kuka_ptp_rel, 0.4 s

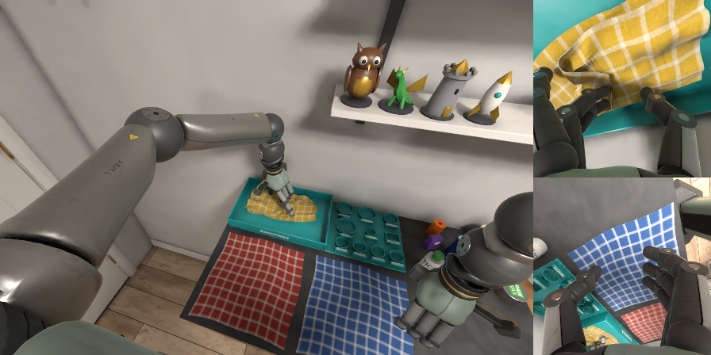R joints 110 51 -115 135 -74 3 14, 372 -226 118, -2 0 -100, -93 37 2, 54, tips 0 -37 145, 23 35 147, 0 35 147, -23 35 147. L joints 89 21 -110 63 -63 6 18, 674 161 25, 12 -7 -99, 46 89 -1, 40, tips 0 34 147, 23 -89 138, 0 -24 146, -23 -24 147. Torso joints 789. Base. Camera 132 25 650, 69 22 -69, 31 -95 0

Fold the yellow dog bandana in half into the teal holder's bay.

R: PTP_REL {A1 0.04, A2 0.03, A3 0.02, A4 0.15, A5 -0.02, A6 -0.02, A7 0.13}
R: GRIP(54.7)
L: PTP_REL {A1 0.26, A2 -0.06, A3 -0.01, A4 0.36, A5 -0.41, A6 -0.39, A7 0.46}
L: GRIP(40.1)
L: SET_thumb({thumb_x 0.0, thumb_y 4.7, thumb_z -3.5})
